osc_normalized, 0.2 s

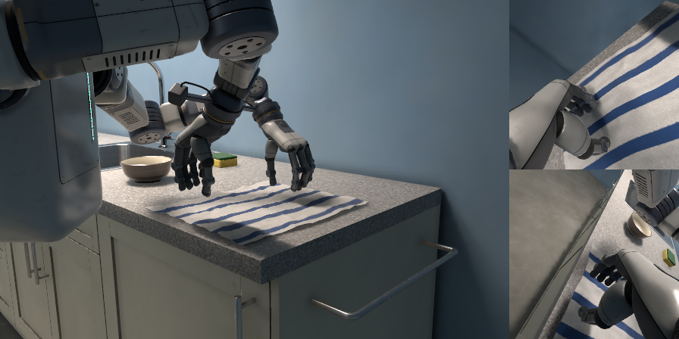R 219 212 990, 0 0 -100, -70 72 0, 50, tips 15 14 124, 21 79 125, 4 80 125, -12 80 122, -28 82 110. L 389 385 954, -1 -1 -100, -71 71 1, 51, tips 15 -14 124, 20 -80 125, 4 -80 126, -12 -80 122, -28 -82 110. Camera 344 -597 1182, -2 98 -20, 100 2 -2

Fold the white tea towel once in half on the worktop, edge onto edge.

[-0.008, 0.064, -0.086, -0.003, 0.000, -0.005, -0.04, 0.000, 0.000, 0.000, 0.000, 0.000, 0.000, 0.000, 0.000, 0.000, 0.000, 0.000, 0.000, 0.000, 0.000, 0.000, 0.160, 0.154, 0.004, -0.003, -0.002, -0.012, -0.05, 0.000, 0.000, 0.000, 0.000, 0.000, 0.000, 0.000, 0.000, 0.000, 0.000, 0.000, 0.000, 0.000, 0.000, 0.000]
